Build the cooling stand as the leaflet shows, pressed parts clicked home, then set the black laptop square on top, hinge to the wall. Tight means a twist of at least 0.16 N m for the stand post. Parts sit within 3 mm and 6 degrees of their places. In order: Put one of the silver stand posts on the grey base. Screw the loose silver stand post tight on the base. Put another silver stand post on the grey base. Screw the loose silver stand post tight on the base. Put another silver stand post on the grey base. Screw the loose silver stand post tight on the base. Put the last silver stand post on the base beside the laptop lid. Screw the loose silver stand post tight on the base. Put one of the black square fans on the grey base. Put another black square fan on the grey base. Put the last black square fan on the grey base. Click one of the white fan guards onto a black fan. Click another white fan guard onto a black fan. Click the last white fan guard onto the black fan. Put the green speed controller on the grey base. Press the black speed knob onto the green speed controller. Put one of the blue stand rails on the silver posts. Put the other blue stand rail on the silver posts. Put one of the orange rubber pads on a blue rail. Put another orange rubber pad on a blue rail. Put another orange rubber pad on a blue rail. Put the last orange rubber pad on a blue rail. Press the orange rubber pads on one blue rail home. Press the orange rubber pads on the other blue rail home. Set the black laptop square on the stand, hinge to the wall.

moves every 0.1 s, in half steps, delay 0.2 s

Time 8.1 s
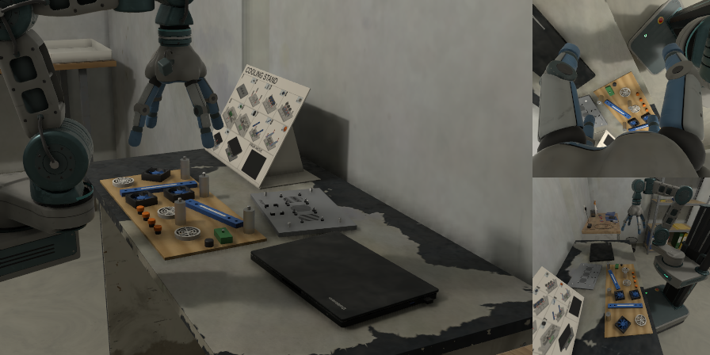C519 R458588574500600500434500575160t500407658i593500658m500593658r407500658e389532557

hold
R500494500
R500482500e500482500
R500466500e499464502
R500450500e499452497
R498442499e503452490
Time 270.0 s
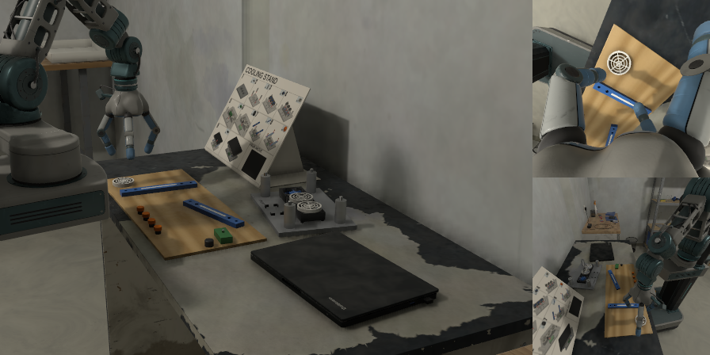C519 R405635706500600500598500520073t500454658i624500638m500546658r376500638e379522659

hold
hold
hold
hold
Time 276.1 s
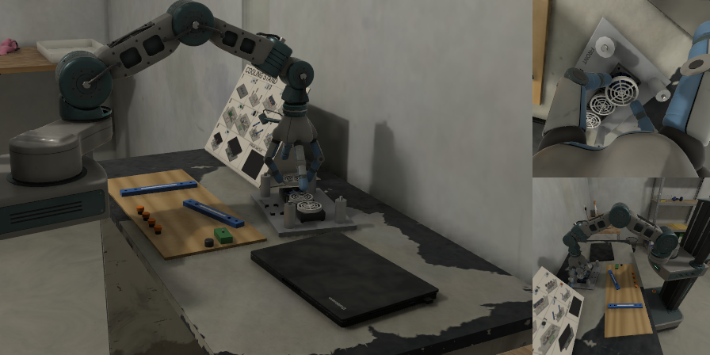C519 R517644676500600500599500516052t500465657i624500638m500537657r376500638e456547654

R499512497
R499512497
R500512500
R500512500e499514502
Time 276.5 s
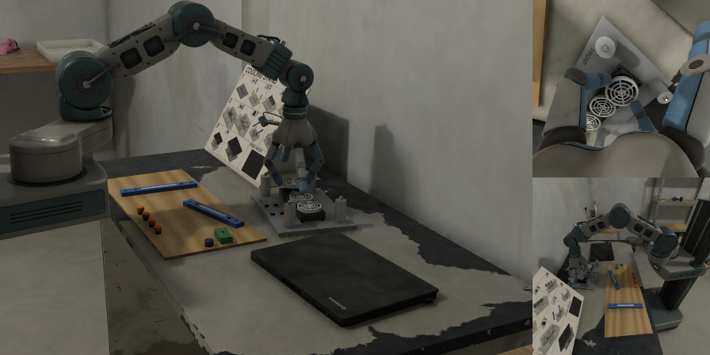C519 R517646676500600500599500516052t500465657i624500638m500537657r376500638e457548654

R500512500
R500512500
R503510499
R501512498
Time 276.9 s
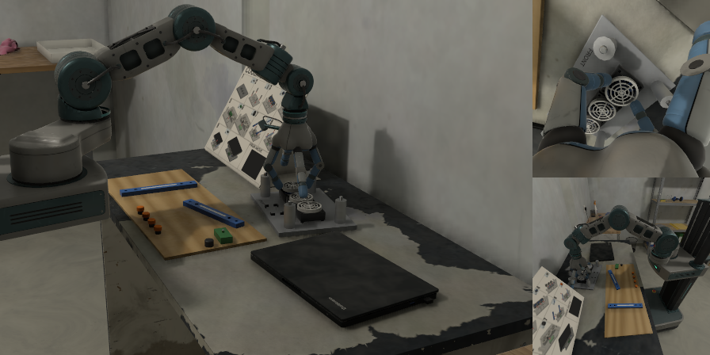C519 R516649676500600500599500516052t500465657i624500638m500537657r376500638e457551654

R500512500
R498514499
R500516500t500500501m500496500
R500500500m500495501
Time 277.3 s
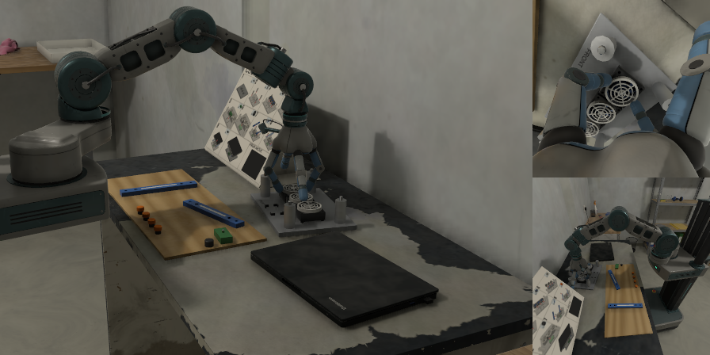C519 R517651676500600500599500516052t500465657i624500638m500536657r376500638e457551654

Rm500494501
Rt500503500m500491500
Rt500505498m500490498
Rt500507497m500490496
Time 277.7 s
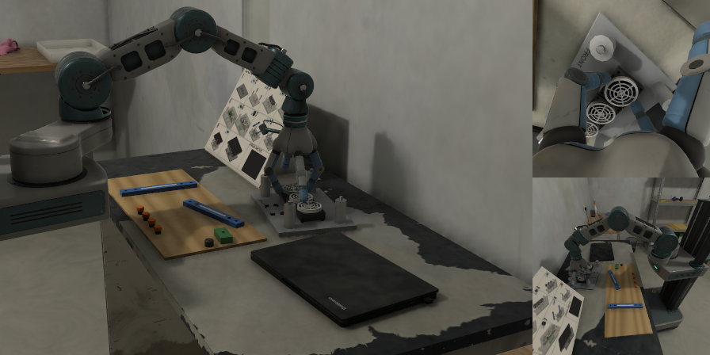C519 R517651676500600500599500516054t500463659i624500638m500536659r376500638e457551654

hold
R498500499t500501500m500499499
Rt500500501m500499500
Rt500498501m500501501
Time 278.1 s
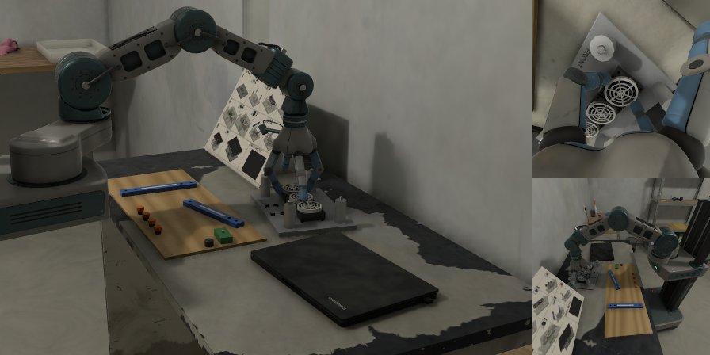C519 R517651676500600500599500516053t500464658i624500638m500536659r376500638e457551654

Rt500496500m500503500
R500494500t500493500m500507500
R500474500t500490499m500513498
R496450492500506500500t500493499m500508499
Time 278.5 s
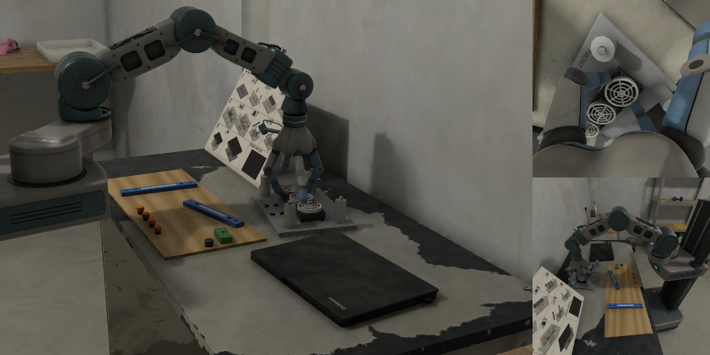C519 R517651676500600500599500516059t500461659i624500638m500539659r376500638e457551654

R480426470500520500500t500497499m500504499
R462426443498536499500m500499499
R442450418498554499500
R430480399499566502500
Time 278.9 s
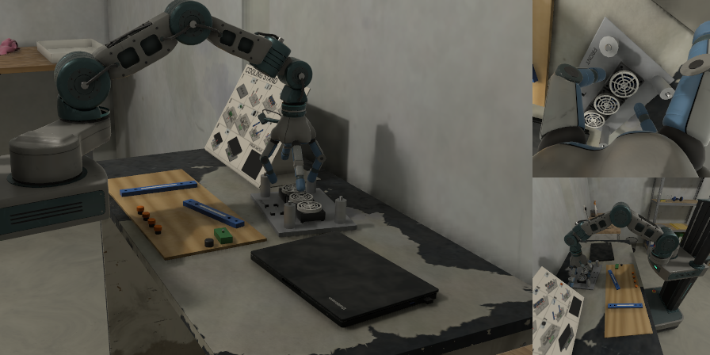C519 R514640672500600500600500507076t500453658i624500638m500548658r376500638e450541650

R424494389499572502500
R424498389499574502500e442460452
R424500391499572502500e439468453
R426500392499572502500
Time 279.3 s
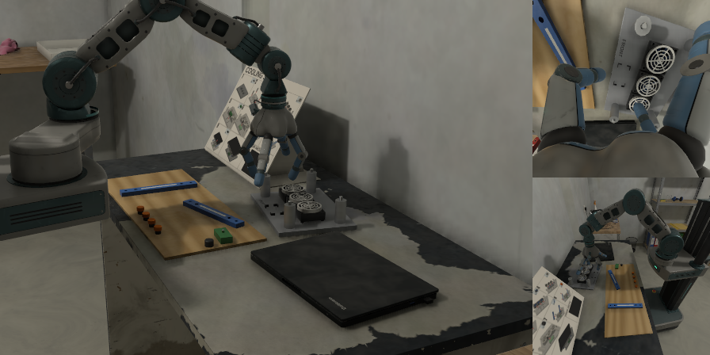C519 R500635651501600500592499460074t500453658i624500638m500546657r376500638e438530641

R428500392497570501500
R431500400497566501500
R441500416499554502500
R454498435499542502500
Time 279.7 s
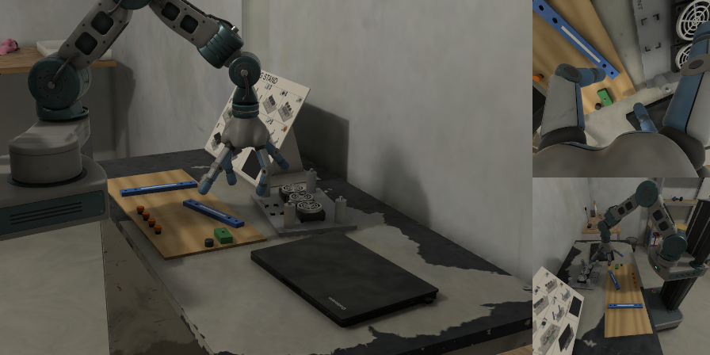C519 R484635629501600500560500420074t500453658i624500638m500546657r376500638e427524631

R471500455499528502500
R483500474499518502500
R493500489
hold
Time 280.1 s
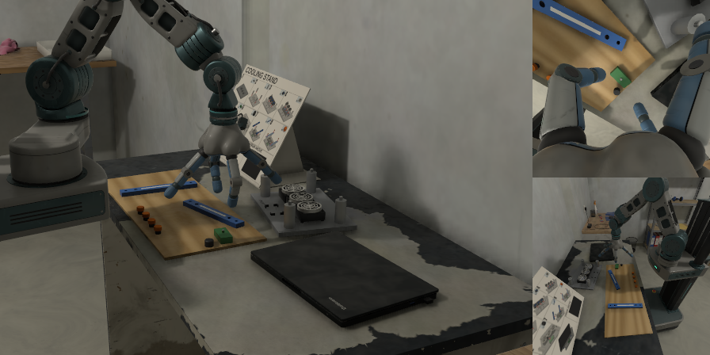C519 R476635616500600500536500407074t500453658i624500638m500546657r376500638e423521627

hold
hold
hold
R500514500t500502500m500498500
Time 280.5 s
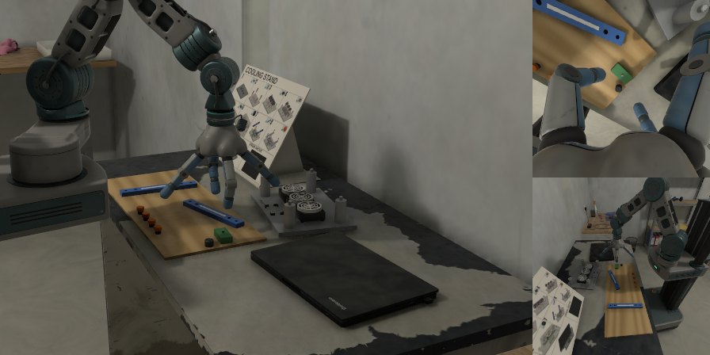C519 R475635616500600500534500406074t500453658i624500638m500546657r376500638e423521627

R503532499t500506499i498500502m500492499r503500503
R503554499t500503499i499500501m500495499r501500501
R502570501t500499500i501500500m500501500r500500499
R500574500e537540491
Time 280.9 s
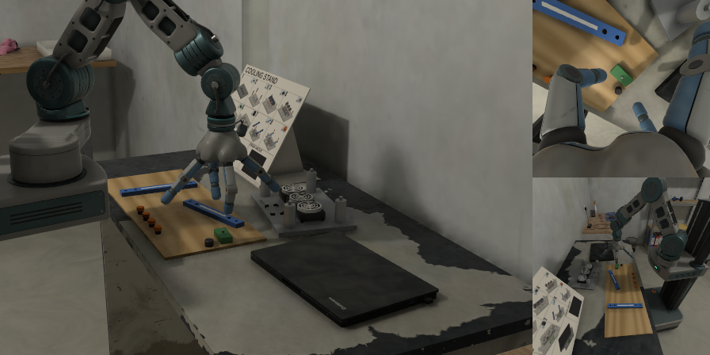C519 R476641616500600500534500406065t500457657i623500639m500542657r377500639e427524626

R500564500
R500544500
R500528500
hold
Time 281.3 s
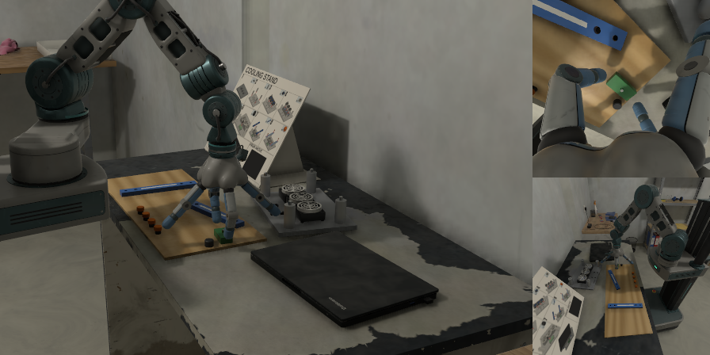C519 R475654616499600500534500406071t500455657i624500638m500545657r376500638e434531625

hold
R500500500
hold
hold
Rt500511500m500490500
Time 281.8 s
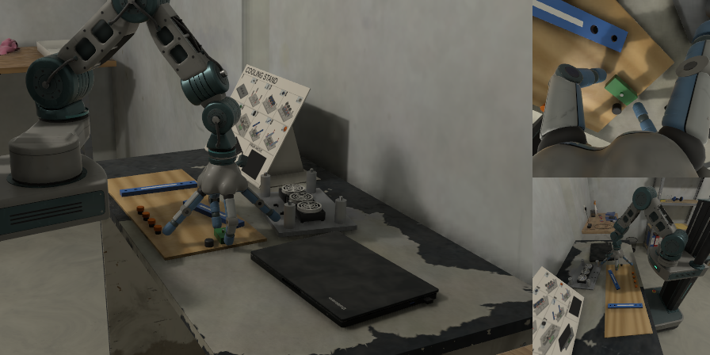C519 R476656616500600500534500406071t500454657i624500638m500545657r376500638e435532624

hold
hold
hold
Rt500502500m500496500
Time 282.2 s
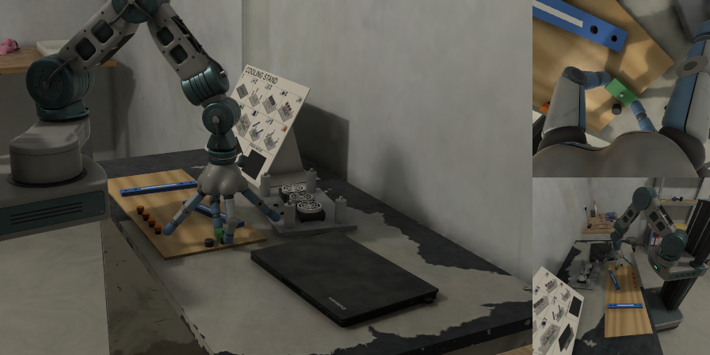C519 R476656616500600500534500406053t500464658i624500638m500537658r376500638e435532624

Rt500503500m500494500
Rt500504500m500492500
Rt500505499m500491499
Rm500490498
Rt500506498m500490497
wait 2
R500480500
R501456503
R512430516500502500500
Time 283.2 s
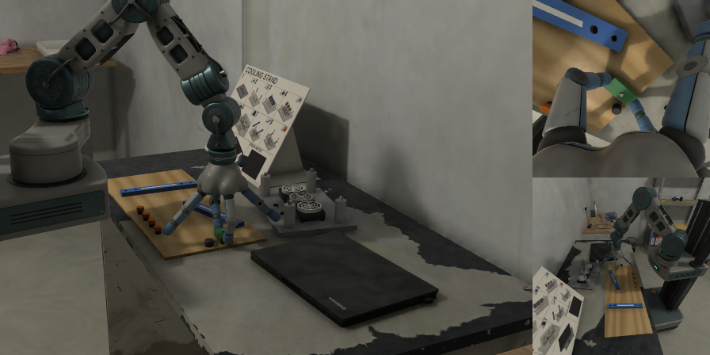C519 R476655616500600500534500406051t500465658i624500638m500535659r376500638e434531625

R524422535
R547446562500504500500
R563478585500506500500
R573498599500506500500
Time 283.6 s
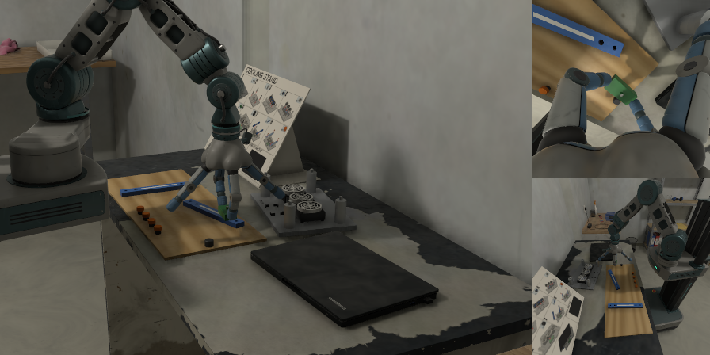C519 R480641623500600500532500405051t500465658i624500638m500535659r376500638e430525629

R572502601500504500500e540536546
R571500599500504500500
R567502593501504498500
R558512575501504498500
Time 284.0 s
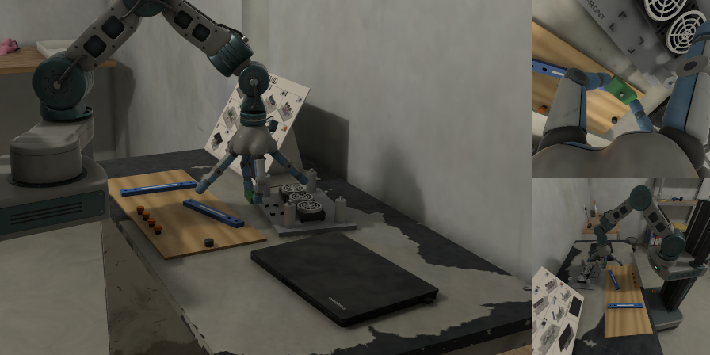C519 R495641643499600499528499404051t500465658i624500638m500535659r376500638e438532639

R541520555503504499500
R522522530
R507522511
R502514501
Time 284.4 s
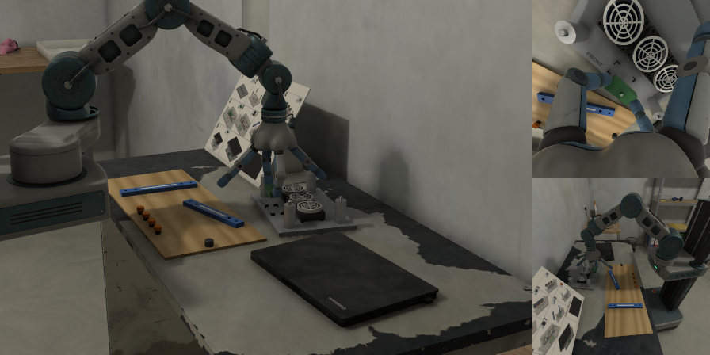C519 R504644656499600499526499403051t500465658i624500638m500535659r376500638e446538645

hold
hold
hold
hold
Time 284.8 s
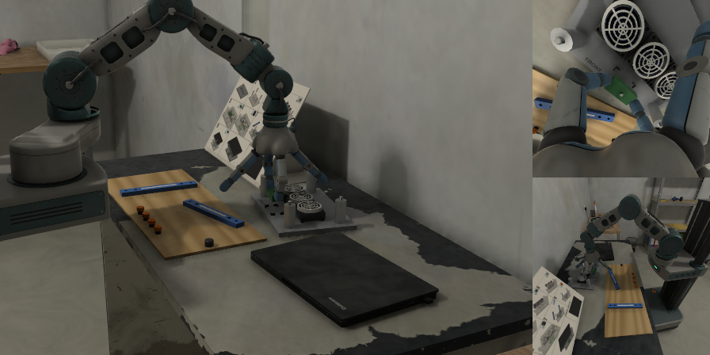C519 R504646656500600500526500403051t500465658i624500638m500535659r376500638e447539645

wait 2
R500502500
R500506500
R500510500
R501512498
R501512498
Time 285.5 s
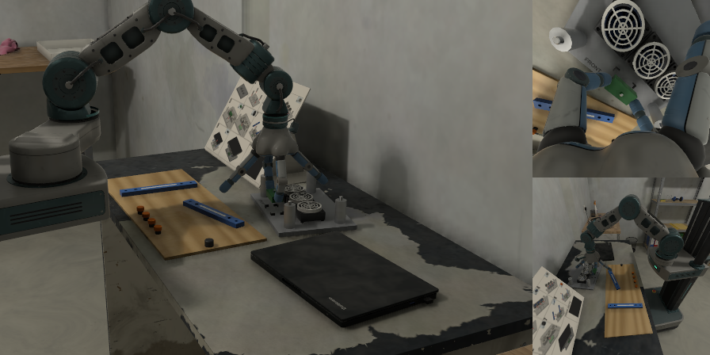C519 R504647656500600500526500403051t500465658i624500638m500535659r376500638e447540645

R500512500
R500512500
R500512500
R500512500
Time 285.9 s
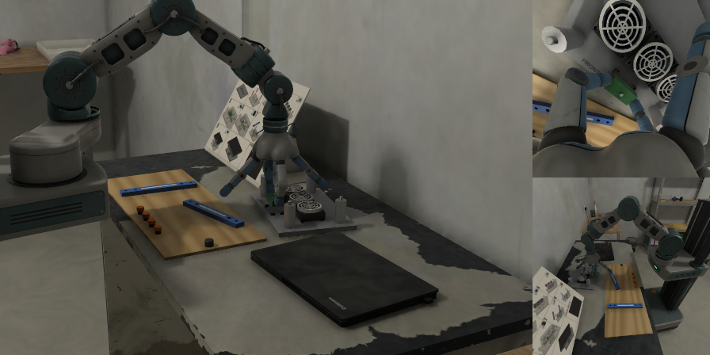C519 R504650656500600500526500403051t500465658i624500638m500535659r376500638e448541645

R500512500
R500512500
R500512500
R500510500
